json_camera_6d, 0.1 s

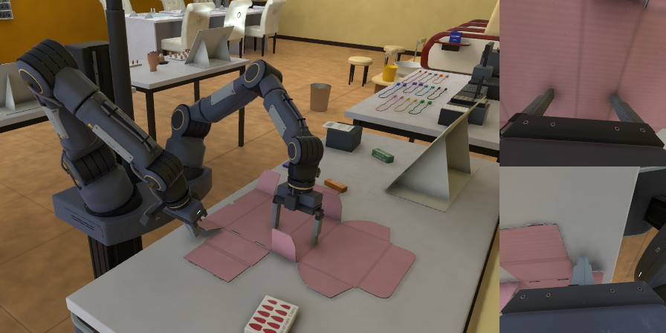R -140 165 1064, 22 70 68, -79 -28 54, 0. L 117 170 1096, -8 94 33, 79 27 -55, 109. Base. Camera 1409, 3 -91 -42
{"right": {"position": [-0.140, 0.165, 1.064], "rotation": [-0.572, 0.655, -0.493, -0.790, -0.281, 0.545], "gripper": 0.000}, "left": {"position": [0.117, 0.170, 1.096], "rotation": [0.604, -0.218, 0.767, 0.792, 0.266, -0.549], "gripper": 0.109}, "base": [0.000, 0.000, 0.000]}

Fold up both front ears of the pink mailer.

{"right": {"position": [-0.140, 0.168, 1.067], "rotation": [-0.569, 0.669, -0.478, -0.789, -0.279, 0.548], "gripper": 0.000}, "left": {"position": [0.118, 0.180, 1.101], "rotation": [0.609, -0.222, 0.762, 0.791, 0.241, -0.562], "gripper": 0.110}, "base": [0.000, 0.000, 0.000]}
